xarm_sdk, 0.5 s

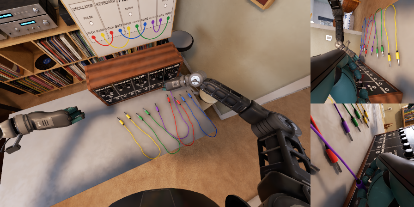R 582 -117 910, 57 17 -80, -29 96 0, 3, tips 18 33 106, 20 58 108, 6 45 63, -10 43 55. L 381 329 1078, 65 -10 -75, 14 99 -1, 14, tips 17 -27 107, 17 -67 108, 6 -43 75, -10 -40 66. Base. Head -5 68. Camera 217 -5 1516, 37 -3 -93, -8 -100 0
right.set_servo_cartesian([582.3, -116.7, 910.0, -179.7, 36.6, -163.2])
right.set_gripper_position(28)
right.move_thumb(18.0, 33.4, 106.4)
right.move_index(19.6, 57.9, 107.6)
right.move_middle(6.2, 45.1, 62.6)
right.move_ring(-10.0, 43.2, 55.3)
left.set_servo_cartesian([381.1, 328.6, 1077.9, -179.5, 41.4, 172.3])
left.set_gripper_position(121)
left.move_thumb(17.2, -26.7, 106.6)
left.move_index(17.5, -67.4, 107.7)
left.move_middle(6.3, -43.3, 74.6)
left.move_ring(-10.2, -40.1, 66.4)
base.move(0.0, 0.0, 0.0)
head.move(-4.7, 68.1)

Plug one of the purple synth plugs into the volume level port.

right.set_servo_cartesian([562.0, -123.7, 908.0, -179.7, 36.6, -163.6])
right.set_gripper_position(0)
right.move_thumb(17.9, 35.8, 106.1)
right.move_index(18.6, 57.1, 107.5)
right.move_middle(6.2, 43.1, 74.6)
right.move_ring(-10.0, 40.2, 66.3)
left.set_servo_cartesian([381.3, 328.7, 1078.1, -179.5, 41.4, 172.3])
left.set_gripper_position(123)
left.move_thumb(17.3, -26.3, 106.7)
left.move_index(17.7, -67.1, 108.3)
left.move_middle(5.6, -43.3, 74.0)
